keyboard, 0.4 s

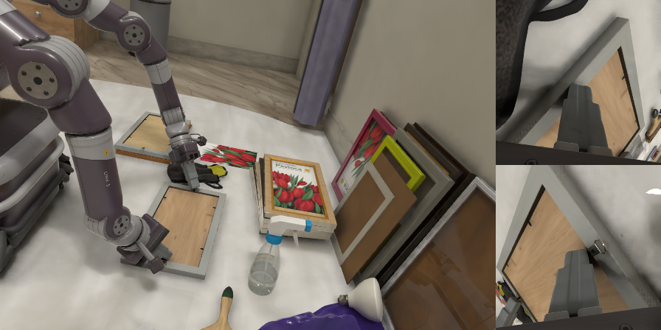R -83 621 655, 42 75 50, -48 66 -58, 0. L -53 621 962, 44 74 -51, 48 -67 -56, 0. Camera 655, 9 48 88, 98 -18 0

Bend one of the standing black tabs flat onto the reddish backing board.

R> a1 f7 s1
